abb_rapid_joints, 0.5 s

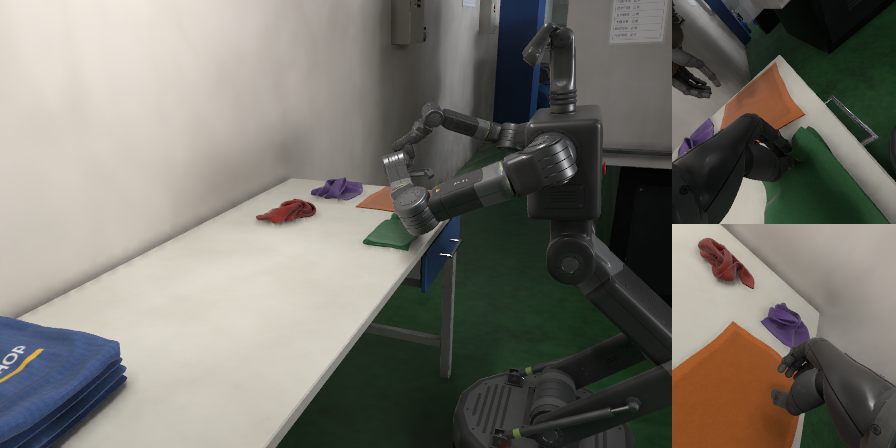R joints 64 59 -45 99 57 -77 31, 564 -351 918, 0 0 -100, 100 -1 0, 26, tips 15 27 124, 21 68 125, 4 68 125, -12 68 121, -28 70 109. L joints 69 7 -68 80 77 -68 -28, 467 -124 822, 0 -1 -100, 1 100 -1, 1, tips 17 -40 124, 22 -56 127, 3 -55 126, -13 -48 122, -28 -49 109. Torso joints 229. Base. Camera -24 1541 1405, 39 -86 -33, -91 -40 -3
T_ROB_R: MoveAbsJ [64.2,58.7,-44.8,98.6,57.2,-77.0,30.6], vmax, fine, tool0;
T_ROB_R: g_MoveTo 26.1;
T_ROB_R: Set_thumb [15.0,26.5,124.3];
T_ROB_R: Set_index [21.1,67.7,125.3];
T_ROB_R: Set_middle [3.8,67.5,125.0];
T_ROB_R: Set_ring [-12.2,67.7,121.4];
T_ROB_R: Set_little [-27.8,69.8,108.8];
T_ROB_L: MoveAbsJ [69.5,7.0,-68.0,79.6,77.0,-67.9,-27.6], vmax, fine, tool0;
T_ROB_L: g_MoveTo 0.6;
T_ROB_L: Set_thumb [16.8,-39.9,124.0];
T_ROB_L: Set_index [21.8,-55.8,126.8];
T_ROB_L: Set_middle [3.2,-55.1,125.8];
T_ROB_L: Set_ring [-13.1,-48.1,121.7];
T_ROB_L: Set_little [-27.8,-48.9,109.2];
Set_torso [228.5];
Set_base [0.0,0.0,0.0];

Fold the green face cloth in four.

T_ROB_R: MoveAbsJ [64.2,58.7,-44.8,98.7,57.2,-77.0,30.7], vmax, fine, tool0;
T_ROB_R: g_MoveTo 26.0;
T_ROB_R: Set_thumb [15.2,26.6,124.3];
T_ROB_R: Set_index [21.1,67.8,125.3];
T_ROB_R: Set_middle [3.8,67.6,124.9];
T_ROB_R: Set_ring [-12.2,67.8,121.3];
T_ROB_R: Set_little [-27.7,70.0,108.8];
T_ROB_L: MoveAbsJ [70.9,12.4,-64.2,86.5,80.2,-71.0,-26.2], vmax, fine, tool0;
T_ROB_L: g_MoveTo 0.0;
T_ROB_L: Set_thumb [21.1,-78.9,100.9];
T_ROB_L: Set_index [18.7,-29.6,114.3];
T_ROB_L: Set_middle [4.6,-42.7,119.4];
T_ROB_L: Set_ring [-12.8,-47.7,121.1];
T_ROB_L: Set_little [-27.7,-48.8,109.2];
Set_base [0.0,0.1,0.0];
